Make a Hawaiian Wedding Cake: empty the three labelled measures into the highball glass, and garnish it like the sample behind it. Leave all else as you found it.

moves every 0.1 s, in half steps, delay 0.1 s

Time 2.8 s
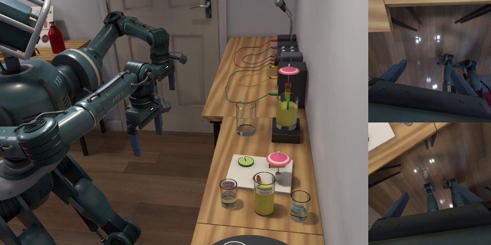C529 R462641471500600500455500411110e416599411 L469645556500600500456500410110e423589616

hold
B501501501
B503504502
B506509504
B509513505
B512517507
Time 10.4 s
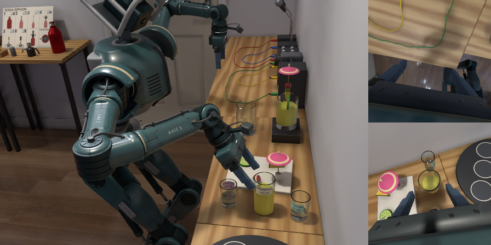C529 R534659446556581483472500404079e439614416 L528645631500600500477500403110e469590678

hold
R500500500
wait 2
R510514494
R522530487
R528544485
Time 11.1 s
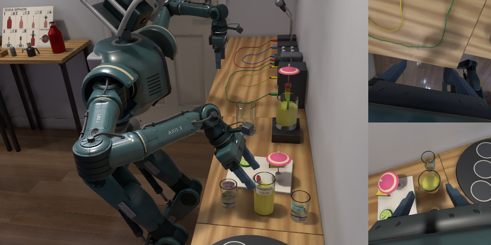C529 R536660446556581483472500404079e441614416 L527645631500600500477500403110e469590678

R529548490
R525542492
R520534495
R511520496
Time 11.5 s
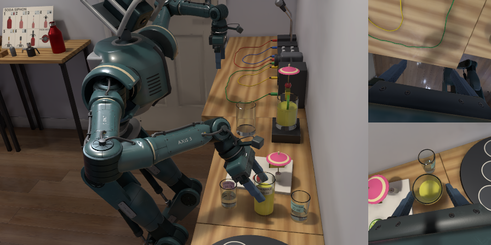C529 R542669443556581483472500404079e445617416 L528645631500600500477500403110e469590678

hold
R502500499
hold
hold
hold
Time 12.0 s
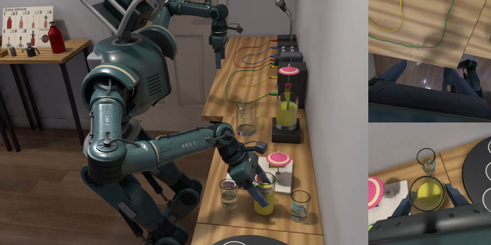C529 R543671443556581483472500404079e446617417 L528645631500600500477500403110e469590678

R500500500500500500465
hold
hold
hold
hold
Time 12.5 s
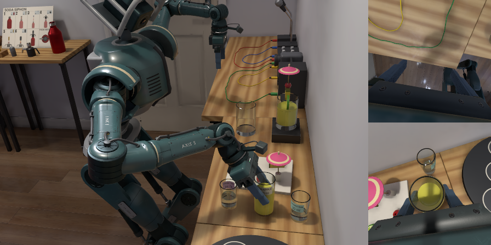C529 R543671443556581483472500404056e446617417 L528645631500600500477500403110e469590678

hold
hold
hold
R498478501
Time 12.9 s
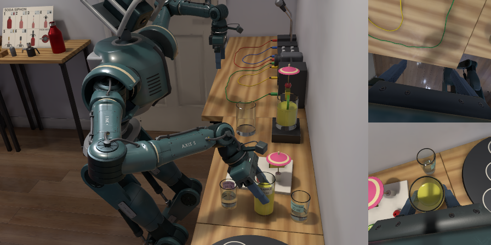C529 R543671443556581483472500404055e446617417 L528645631500600500477500403110e469590678

R499456505
R493444532504498502500e507480500
R484450566510494508500e521482504
R477456591513492513500e530482503
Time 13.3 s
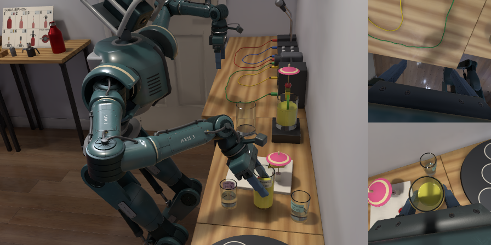C529 R542665445555582484472501404055e446615416 L528644631500600500477500403110e469589678

R473462598515492517500
R473464603516490519500
R474466604516490519500
R474466604516490519500
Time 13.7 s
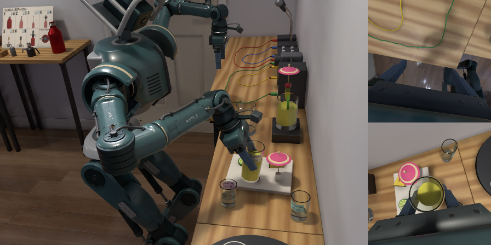C529 R537656465546589496478507403055e454612418 L528645631500600500477500403110e469589678

R474468604516492519500
R476470603516492516500e559480525
R477472605513492513500
R479474606512494512500
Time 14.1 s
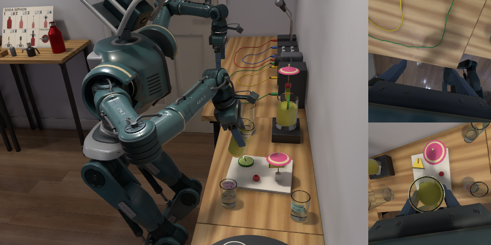C529 R531650487534594509482516403055e466609423 L528645631500600500477500403110e469589678

R482476606510494508500
R486478604506496506500
R488482605e576472564
R491486606
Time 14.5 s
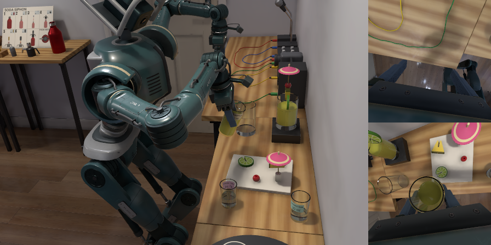C529 R527645509527595516485520403055e482605432 L528644631500600500477500403110e469589678

R494488606502500499500
R496492605
R498496606
R501502607
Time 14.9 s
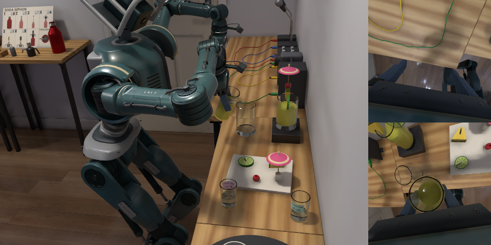C529 R525643532527595516485520403055e497601449 L528645631500600500477500403110e469589678

R506508606
R509512604e537492597
R509514597
R509512576
